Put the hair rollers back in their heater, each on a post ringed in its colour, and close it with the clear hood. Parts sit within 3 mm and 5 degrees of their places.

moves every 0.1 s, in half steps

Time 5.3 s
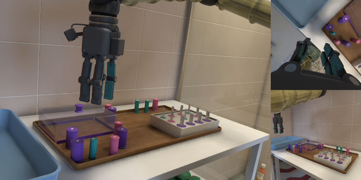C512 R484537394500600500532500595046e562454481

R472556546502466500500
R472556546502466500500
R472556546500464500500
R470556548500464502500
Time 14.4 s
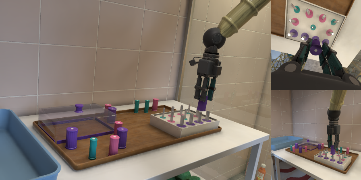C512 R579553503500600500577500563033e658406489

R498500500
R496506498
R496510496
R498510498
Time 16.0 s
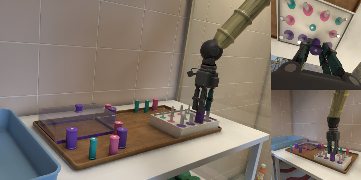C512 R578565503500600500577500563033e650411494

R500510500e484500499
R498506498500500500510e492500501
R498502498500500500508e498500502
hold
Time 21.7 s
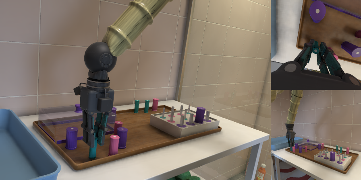C512 R481575421500600501577499563019e556428452

R513434515e541460516
R523418530e558450527
R536418551e571450540
R546432566e576456549
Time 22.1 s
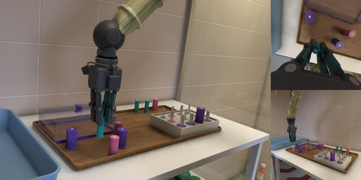C512 R486559428499600501577500563019e567418457

R553452579e578468553
R561466586e575476555
R563480588e573482555
R564488592e572488552
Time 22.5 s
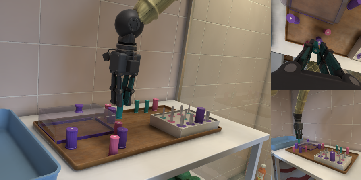C512 R498551446499600501577500563019e584412469

R566496592e572494550
R564498590e570496548
R564500590e570500546
R564500590e570502546
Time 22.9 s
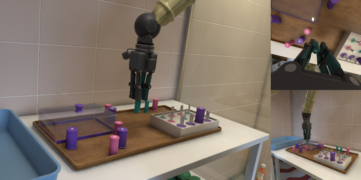C512 R513550466499600500577500563019e600412480

R564500590e572504545
R564498592e575506541
R564500592e575510539
R562500590e573510537
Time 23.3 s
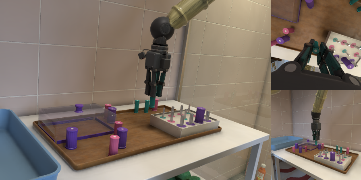C512 R527550486500600500577500564019e617413490

R559502583e567512532
R554504575e560514527
R541510558e542512520
R527514538e523510514
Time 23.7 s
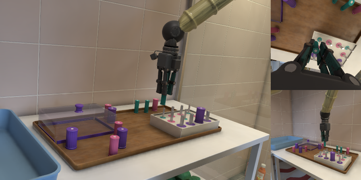C512 R539552502499600500577500563019e631417497

R512514519
R504512504
hold
hold
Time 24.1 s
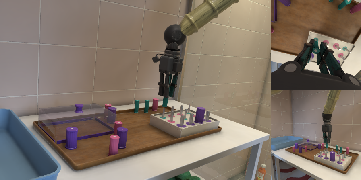C512 R540554505500600501577500564019e631418498

hold
R498502500
R498504500
R500506500
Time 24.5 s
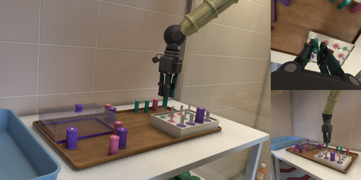C512 R540555505500600501577500563019e631418498

R500510500
R500512500
R498512500
R500508498
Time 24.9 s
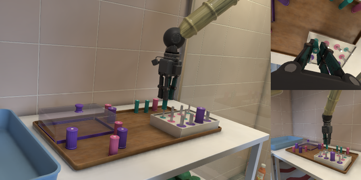C512 R540558505500600501577499563019e630420499

hold
hold
R500498500
hold
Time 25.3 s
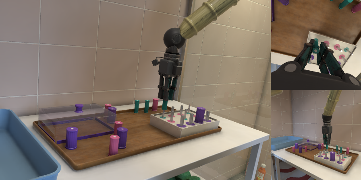C512 R540558505500600501577500563019e630420499

hold
R500510500
R500522498
R500530500e482510502
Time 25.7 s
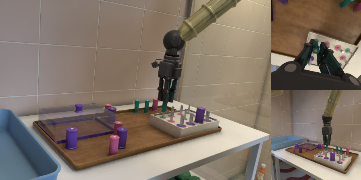C512 R540561505500600501577500564019e629421500

R500534500e480510502
R500528498e484510505
R500520498e490508503
R500510500
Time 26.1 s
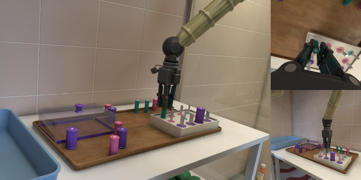C512 R541567505500600501577500563019e625423500

R500506500500500500510
R500502498500500500509
hold
hold
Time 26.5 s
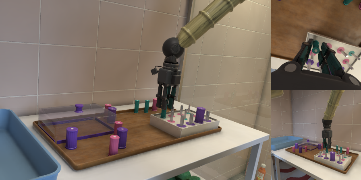C512 R541567505500600501577500563028e625424500

R500496500
R500482500
R498466498
R495450492e517476487
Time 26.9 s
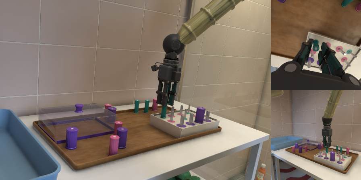C512 R540562505500600501577500563028e627422500

R490444481e512470481
R474458454e486472475
R458478430500500500511e458476470
R447492415e439482466
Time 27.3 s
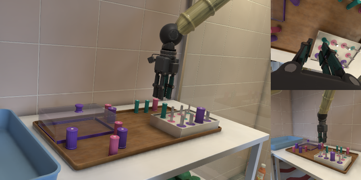C512 R534554494500600501577500563038e624416495

R446498411e433484464
R448500411e433488464
R448500411e433490462
R448500411e433492460
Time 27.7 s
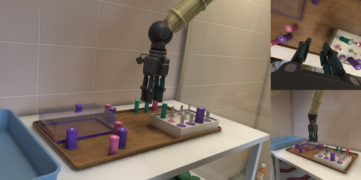C512 R524554477500600501577499563039e609413486

R448500411e435492458
R446498409e436494456
R446500409e436498454
R448502411e436500452
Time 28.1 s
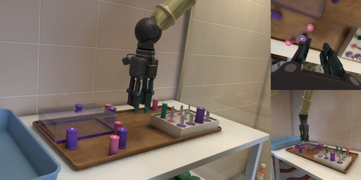C512 R510554455500600501577499563039e594411476

R449506413e438502452
R449512413e434508452
R449518413e434514452
R457528424e438518456
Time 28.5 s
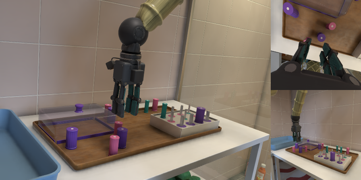C512 R499558436500600501577499563039e579413464

R465536439e443522463
R477538462e456522474
R489536483e471520487
R496526496e482514496
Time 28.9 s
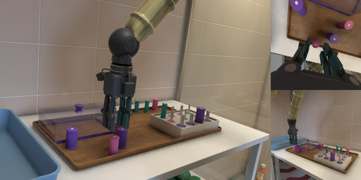C512 R495566429500600501577499563039e569417458

R498514498e492508499
Re498502500
hold
R502498502
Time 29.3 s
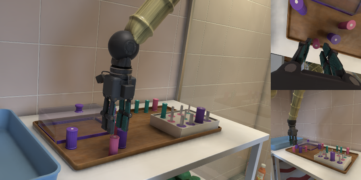C512 R495567429500600501577500563039e568418458

R502500502
hold
hold
R502514500
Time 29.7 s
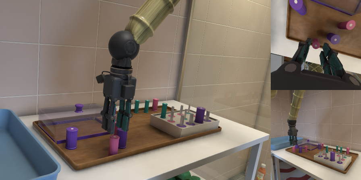C512 R495567429500600501577500563039e568418458

R504528500e486512497
R502536502e480518494
R500538500e478520494
R500530498e482516496
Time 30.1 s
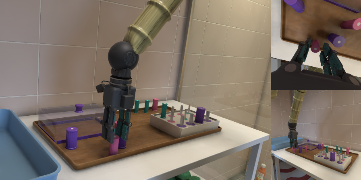C512 R496575429500600501577500563039e564422457

R500518500e488510497
Re494504497
hold
R500500498500500500479
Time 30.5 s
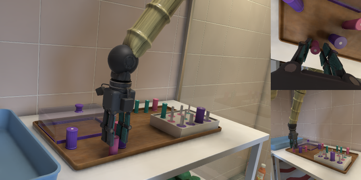C512 R496576429500600501577500563039e563423457

hold
R500500500
hold
R500496500
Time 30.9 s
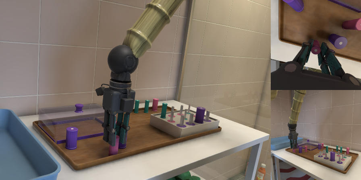C512 R496576429500600501577500563026e563423457

R502482500
R504462502e524478506
R511436513e545464514
R520420526e564456526
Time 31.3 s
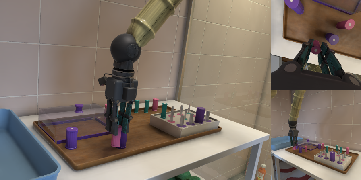C512 R497566431499600501577500563026e568419458

R534420543e577456537
R547432560e583460543
R556450571e584470548
R561464578e582480549
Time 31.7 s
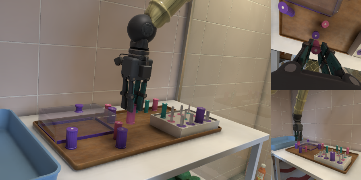C512 R508553444499600501577500564026e586410467

R565478582e580486549
R565486586e578492547
R567494584e574498545
R565498584e575500543
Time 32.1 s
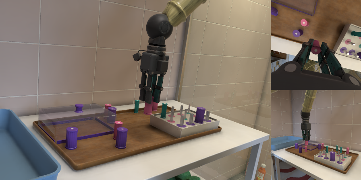C512 R522550463499600500577500563026e604408478

R565500584e573502541
R565500584e575506539
R565500584e577508537
R565500584e577510533
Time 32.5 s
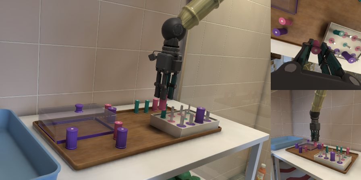C512 R537550482499600500577500564026e621409488

R561500578e572510528
R554502567e560510525
R540510550e539510517
R525518532
